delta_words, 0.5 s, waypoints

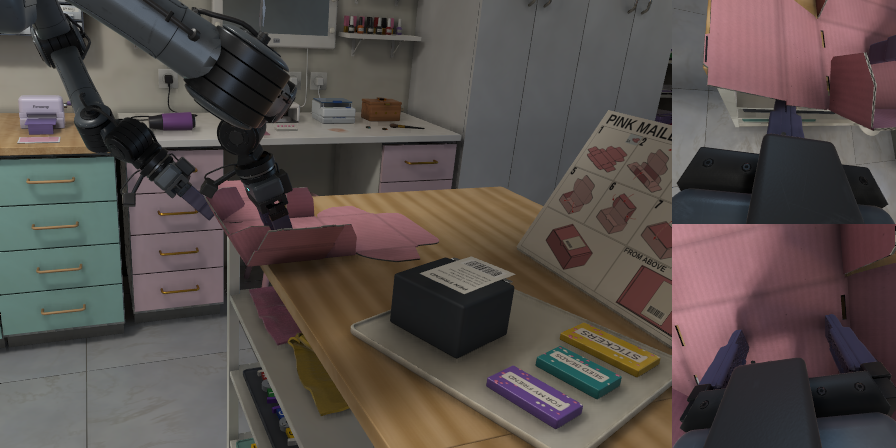R -76 397 1044, 32 94 13, 38 0 -93, 93. L -233 409 1195, 75 66 2, 19 -18 -97, 0. Base. Camera 1276, 2 33 94, 100 -6 0

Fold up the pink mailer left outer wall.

R left 3 down 11 near 1 tipaway 0 open 1 L right 15 up 57 near 25 tipnear 6 cw 4 tipleft 2 open 5 B500500500
